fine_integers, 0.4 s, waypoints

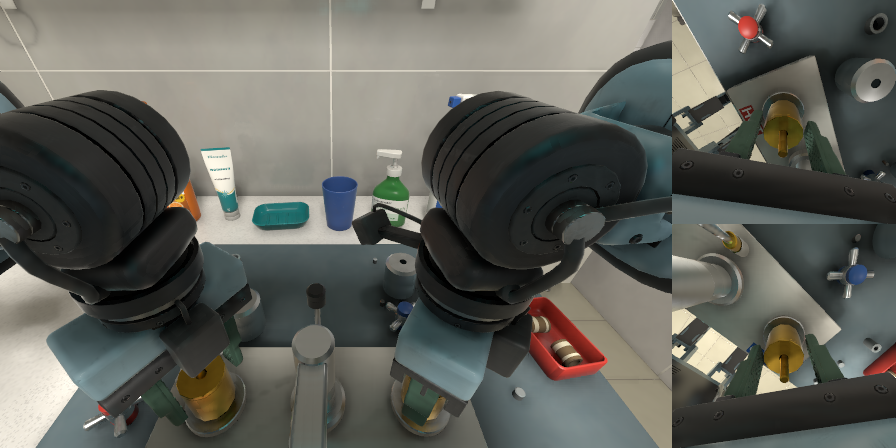R 350 -86 91, 0 1 -100, 83 -56 0, 51. L 349 124 92, 1 0 -100, 83 -55 0, 51. Base. Camera 221 0 360, 82 0 -58, 0 -100 0
34950,-8562,9101,-27676,-14784,-78,5127,34885,12410,9152,-27687,-14836,-94,5133,0,0,0

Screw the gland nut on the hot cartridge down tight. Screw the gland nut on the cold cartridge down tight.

34952,-8576,9033,-18566,-25267,-50,5127,34800,12376,9127,-18615,-25326,-56,5133,0,-3,0
